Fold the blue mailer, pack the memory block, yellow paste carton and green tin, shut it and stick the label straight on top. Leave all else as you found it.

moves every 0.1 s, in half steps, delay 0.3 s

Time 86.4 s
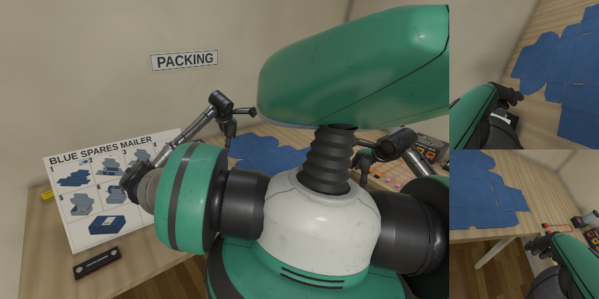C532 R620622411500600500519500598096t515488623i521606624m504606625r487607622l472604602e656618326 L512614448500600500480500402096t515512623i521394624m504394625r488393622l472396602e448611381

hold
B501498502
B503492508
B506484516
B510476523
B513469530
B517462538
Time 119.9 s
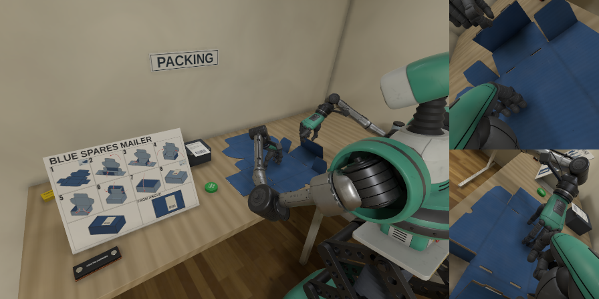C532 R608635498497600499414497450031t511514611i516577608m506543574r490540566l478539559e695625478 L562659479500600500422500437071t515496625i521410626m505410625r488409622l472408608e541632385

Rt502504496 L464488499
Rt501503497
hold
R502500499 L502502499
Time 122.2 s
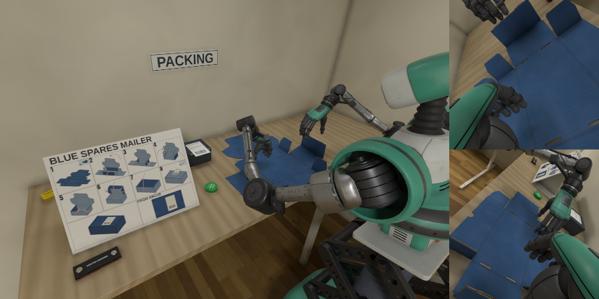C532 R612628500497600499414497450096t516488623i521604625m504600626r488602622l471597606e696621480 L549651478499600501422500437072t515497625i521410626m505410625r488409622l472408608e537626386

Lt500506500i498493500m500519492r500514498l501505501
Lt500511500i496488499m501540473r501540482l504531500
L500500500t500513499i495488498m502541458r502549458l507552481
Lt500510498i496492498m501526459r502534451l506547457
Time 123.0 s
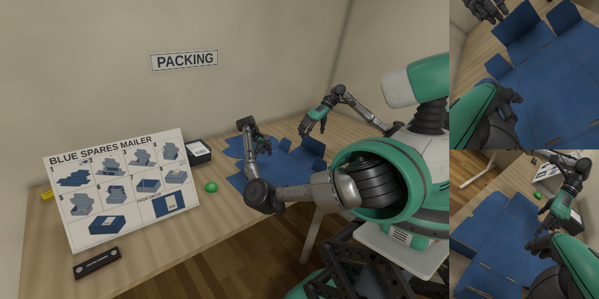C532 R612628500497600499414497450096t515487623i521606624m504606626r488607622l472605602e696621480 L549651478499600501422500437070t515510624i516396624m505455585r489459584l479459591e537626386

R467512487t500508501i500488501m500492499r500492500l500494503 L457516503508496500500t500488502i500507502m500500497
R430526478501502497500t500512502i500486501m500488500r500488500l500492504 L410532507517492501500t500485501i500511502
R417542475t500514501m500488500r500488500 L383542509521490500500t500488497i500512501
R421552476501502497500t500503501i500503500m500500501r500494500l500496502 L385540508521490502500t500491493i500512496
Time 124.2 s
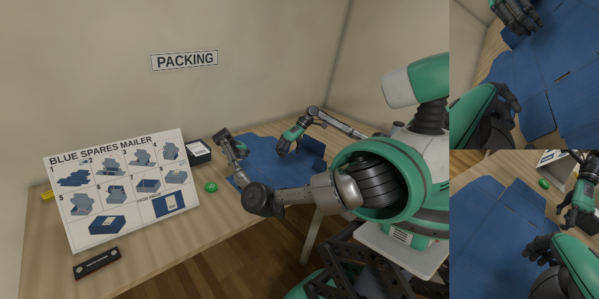C532 R584653491502600500412502452077t516500625i521591625m504592625r488592622l472593608e678629477 L524660480498599517427510432031t516485609i516422609m506456574r490460566l479461560e535626382

Rt500503500i500499500m500499500 Lt500503500i500498498m500500501r500500501l500501501
Rt500499500i500502500m499500500 Li500497499
R500498500m500501500 L500498500t500505500
L503496501
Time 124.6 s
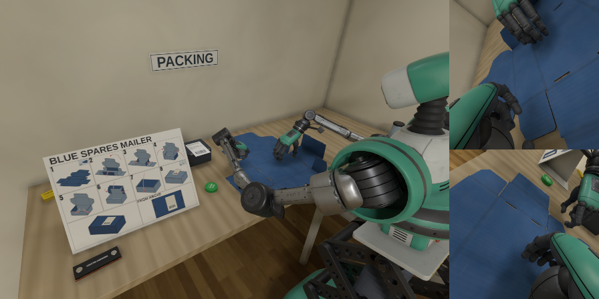C532 R583656491501600501412502452071t515503625i521588625m504591625r488592622l472593608e677630476 L524660480498599517427510432024t516480607i516426609m507457573r490460565l479461559e535626382

hold
R500498500
hold
Rm500499500
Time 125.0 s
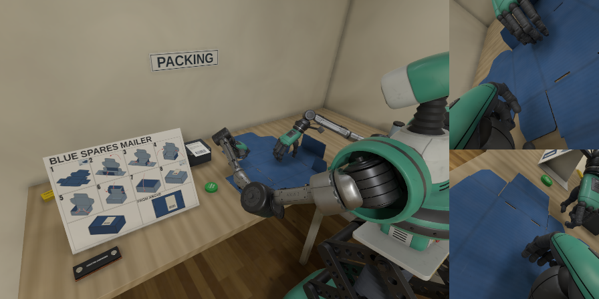C532 R582656491501600501412502452073t515503625i521590626m504591625r488592622l472593608e677630476 L524660480498599517427510432028t516483607i516423608m506456574r490460566l478461560e535626382

R500508500
R498528501
R497538499
R499530498
R502522499
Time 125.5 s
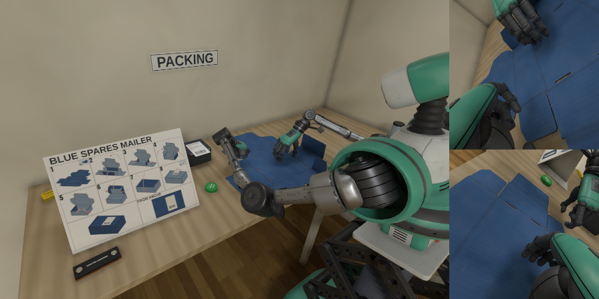C532 R582657491501600501412502452073t515503625i521590625m504591625r488592622l472593608e677630476 L524660480498599517427510432029t516483607i516423608m506456574r490460566l478461560e535626382

R503526501m500502501
R503530501
R503534501t500501500i500502500
Rm499503501
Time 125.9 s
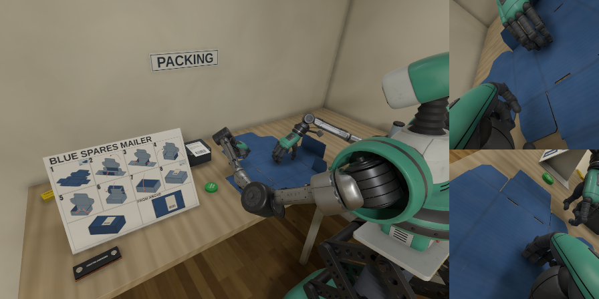C532 R582660491499600501412500452072t515502625i521590625m504589625r488592622l472593608e677631475 L525659480498599517427510432029t516483607i516423608m506456574r490460566l478461560e535626382

R504534501m499504501
Rm499505501
Rt500502500i501503500
L497500503
R503536501i501503500m499506502 L497508505
Rt499502500i501503500 L502522508
L505534511
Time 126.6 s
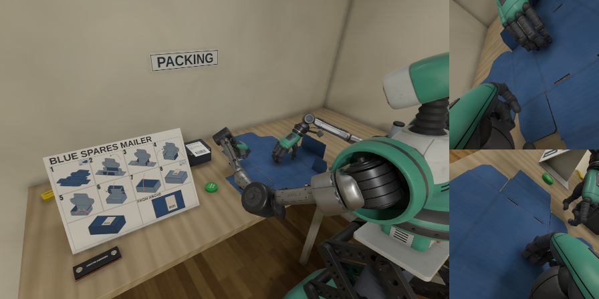C532 R582660491499600501412500452072t515502624i521590625m504589625r488592622l472593608e677631475 L525659480498599517427510433029t516483607i516423608m506456574r490460566l478461560e535626382

Rt499503500m499507502 L506534513
Ri501504500 L508526512
L515514514
Rm498508502 L512504513
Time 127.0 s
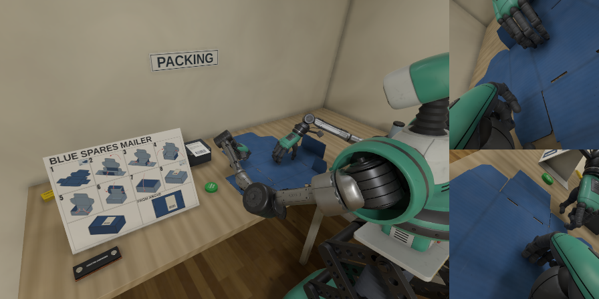C532 R582660491499600501412499452072t515502624i521590625m504589625r488592622l472593608e677631475 L526664481498599517427510433029t516483607i516423608m506456574r490460566l478461560e536627383

L507502510
R502536499t499504501 Lt500498499
Rm498509502
Ri501504500 Lt501497498
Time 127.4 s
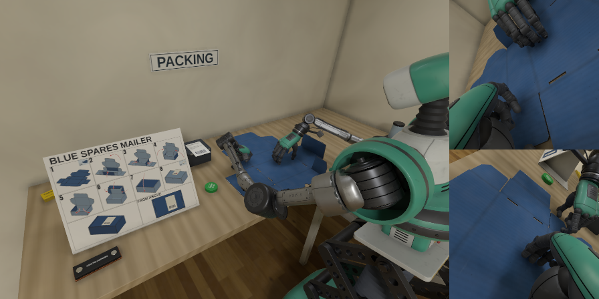C532 R582660491499600501412499452073t515502624i521590625m504589625r488592622l472593608e677631475 L528666482497599517427510432031t515485608i516423608m506456574r490460566l478461560e538628384

Ri500502500m499510502 L505496509t501496498
L505484509
Rt500505501i499498500m499511502 L507470510
Ri499497500m499512502 L512462513t501495497
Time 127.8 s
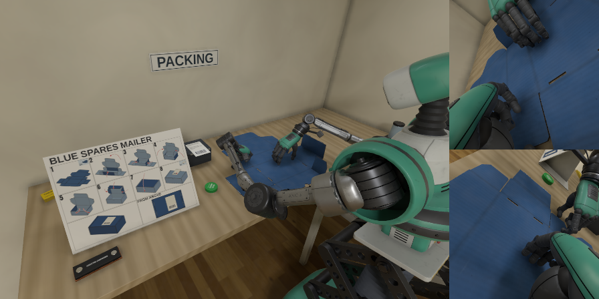C532 R582660490499600501412500452075t515502624i522594625m504588625r488592622l472593608e677631475 L528666482497599517427509432031t515485608i516423608m506456574r490460566l478461560e538628384

Rt500506500i499496500 L520458519
Rt500504500i500499500m500505501 L531456526
Rt500508501i500497501m500501501 L544460533
Rt501512501i500494501m500500501 L552474538
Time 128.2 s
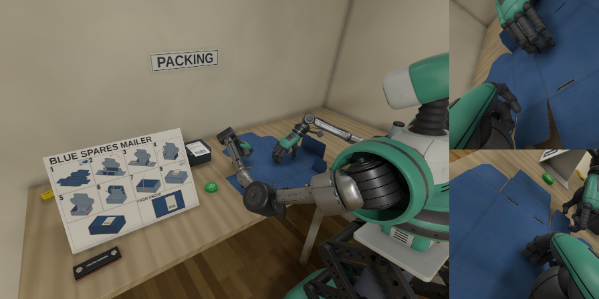C532 R582660490499600502412500452074t515502625i521593625m504588625r488592622l472593608e677631475 L529659483497599517427510432030t516484607i516423608m506456574r490460566l478461560e537626384

R503538503t501509501i500496501 L557488543
Rt501510500i500495500 L557504543
Rt501513500i500494500m500499500 L553518542t501502500
Ri500493500 L547534538t501503501
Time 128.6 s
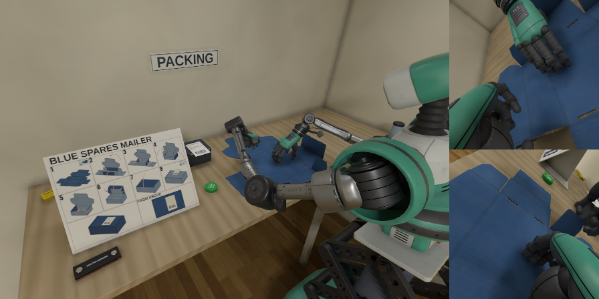C532 R582660490499600501412500452074t515502625i521593626m504588625r488592622l472593608e677631475 L538649489497598517427510433025t516480605i516423608m506456574r490460566l478461560e537624389

Rt500511501i500494501m500499501 L542546533500498500500t500504501
Rt500509501i500495501m500500501 L534558527498498501500t500505501
Rt500507500i500496500 L524548524497500503500t499504501
R504538501t500506500i500497500m500501501 L511532515
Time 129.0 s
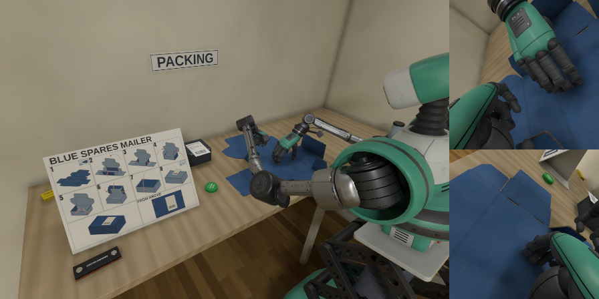C532 R582661491499600501412500452074t515502624i521593625m504589624r488592622l472593608e677631475 L549653496497599516427509432026t517480606i516423608m506456574r490460566l478461560e542625395

L499498504499500503500t499502500
L486460494
Rt500505501 L472434484
L462430472499500498500t500500499e464478480
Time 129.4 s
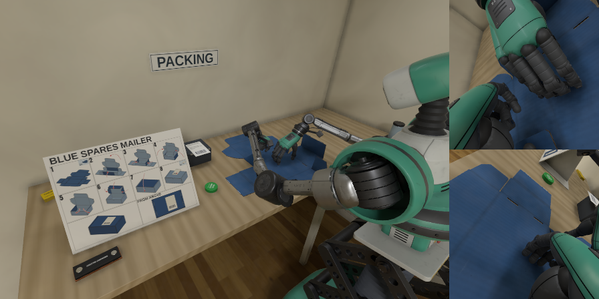C532 R581661491499600501412500452074t515501624i521593625m504588624r488592622l472593608e677631475 L554661500496599515427507432030t516484607i516423608m506456574r490460566l478461560e546626398

Rt500504501i500498501m500502501 L466446452t500499500
L481474431497500497500
L496502413494500494500
L509524401494500494500
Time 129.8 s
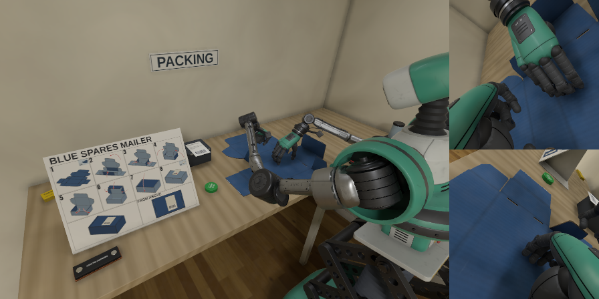C532 R581661490499600501412500452074t515501624i521592625m504588624r488592622l472593608e677631475 L548647494495599515427507432030t516484607i516423608m506456574r490460566l478461560e541623395

Rt500505500 L515534393494500494500
Rt500506500i500497500 L516538390493500492500
L517536392495500491500
L520538394495500491500
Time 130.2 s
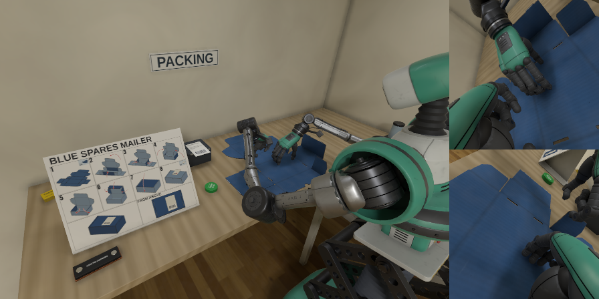C532 R581660491499600501412500452074t515501624i521592625m504588624r488592622l472593608e677631475 L549647474498599513427508432029t516484607i516423608m506456574r490460566l478461560e536628380

Rt500505501i500498501 L520538394493502492500
Rt500504501 L518536394493502492500
L517538411494500494500
L512540444
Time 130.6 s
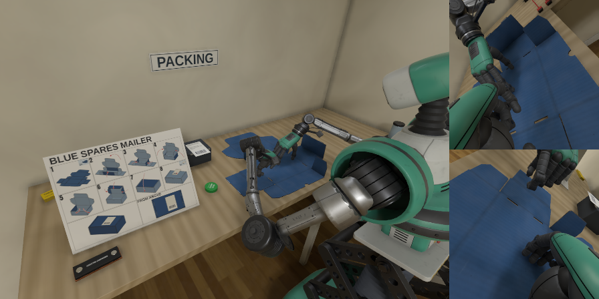C532 R581661491499600501412500452074t515501624i521593625m504588624r488592622l472593608e677631475 L553654450503599511428510431029t516484607i516423608m506456574r490460566l478461560e534633355

Rt500503500 L509540476497500497500
Rt500504500 L508538498
L509530510
L513516515
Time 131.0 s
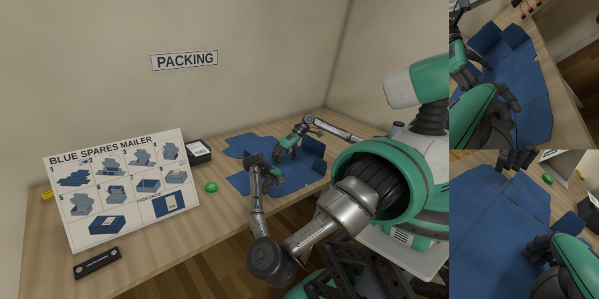C532 R581660490499600501412500452074t515501624i521592625m504588624r488592622l472593608e677631475 L557662434507599508428510431029t516484607i516423608m506456574r490460566l478461560e536630335

L513506515
hold
Rt500504501 L509506508t500497499
Rt500504501i500499500 Lt501496499
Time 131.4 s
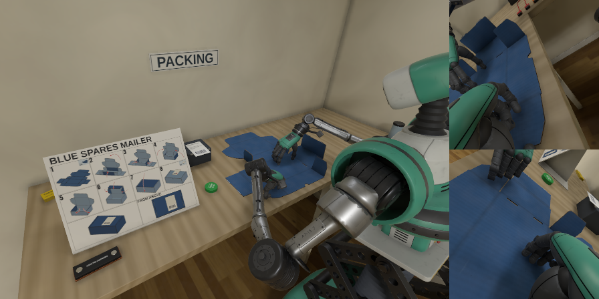C532 R581661491499600501412499452074t515501624i521592625m504588624r488592622l472593608e677631475 L559666435507600507428510431031t516486607i516423608m506456574r490460566l478461560e538632335

Lt501495498
L506500506
Rt500504500 L504490505t501494498
L504476507
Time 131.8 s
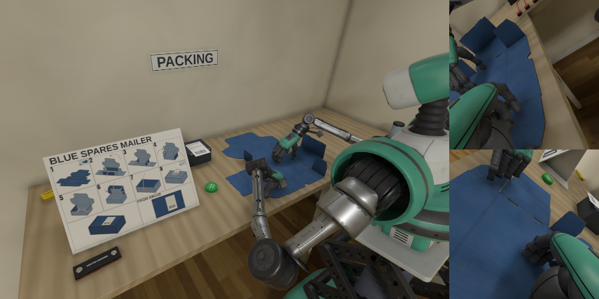C532 R581660490499600501412499452074t515500624i521592625m504588624r488592622l472593608e677631475 L559666435506600507428510431032t515487608i516423608m506456574r490460566l478461560e538632335

L509464510t501494497
L517458516t500495497
L525456521t500495497
L536458529
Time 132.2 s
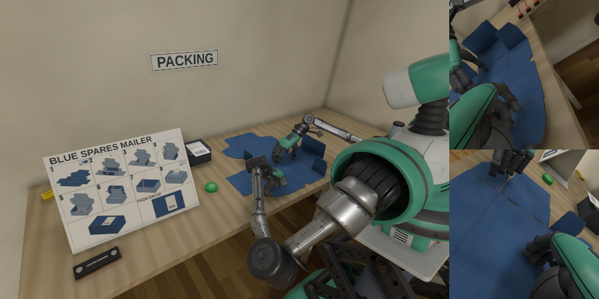C532 R581661490499600501412499452074t515500624i521592625m504588624r488592622l472593608e677631475 L559662435507599507428510431030t516485608i516423608m506456574r490460566l478461560e537632336

L546466534
L554478540
L555494542
L555508542t500502500
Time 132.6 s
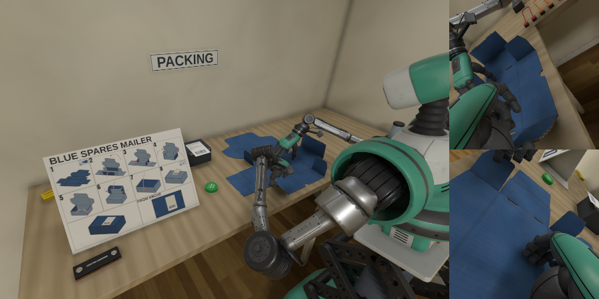C532 R581661490499600501412500452074t515500624i521592625m504588624r488592622l472593608e677631475 L564652438507599508428510431027t517481606i516423608m506456574r490460566l478461560e535631341

L552518538t500502501
L547530536500500500500t500503501
L537544532498500501500t500503501
L529550525498500501500
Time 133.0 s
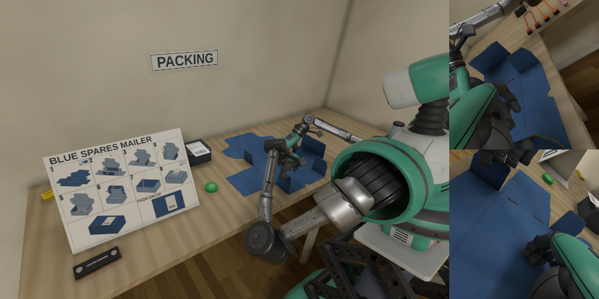C532 R582661491499600501412500452075t515501624i521593625m504588624r488592622l472593608e677631475 L577651446507599507428510431025t516480605i516423608m506456574r490460566l478461560e537635352

L520546517497500503500t499502500
L507520510t499502500
L492476500
L476442491
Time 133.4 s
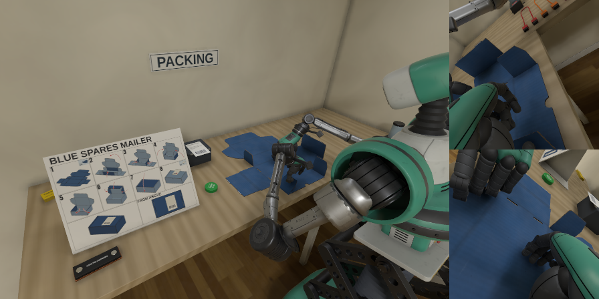C532 R582661491499600501412500452074t515501624i521593625m504588624r488592622l472593608e677631475 L584659451506600506428508431028t516483606i516423608m506456574r490460566l478461560e541639358

L463426482t500501500
L445430479e474474491
L424444477t501500500e475474480
L406464481497498499500
